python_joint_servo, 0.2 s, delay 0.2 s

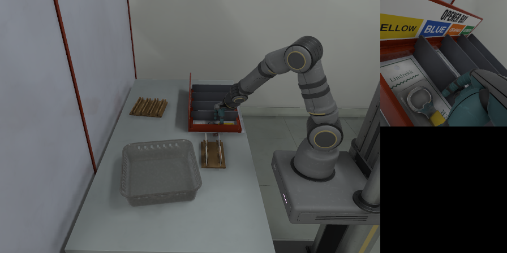R joints 16 19 -27 124 -48 8 83, 373 -307 29, 12 5 -99, 28 -96 -2, 39, tips 13 4 105, 13 74 105, 5 38 52. Torso joints 533. Base. Camera 485 791 731, 1 -83 -55, -100 -1 0
arm.servo_j([0.280, 0.330, -0.470, 2.159, -0.829, 0.145, 1.442])
arm.gripper.move(0.039)
arm.move_thumb(0.013, 0.004, 0.105)
arm.move_index(0.013, 0.074, 0.105)
arm.move_middle(0.005, 0.038, 0.052)
torso.move(0.533)
base.move(0.000, 0.000, 0.000)

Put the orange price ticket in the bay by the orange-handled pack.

arm.servo_j([0.299, 0.316, -0.450, 2.157, -0.819, 0.158, 1.423])
arm.gripper.move(0.040)
arm.move_thumb(0.013, 0.003, 0.105)
arm.move_index(0.013, 0.075, 0.105)
arm.move_middle(0.005, 0.036, 0.059)
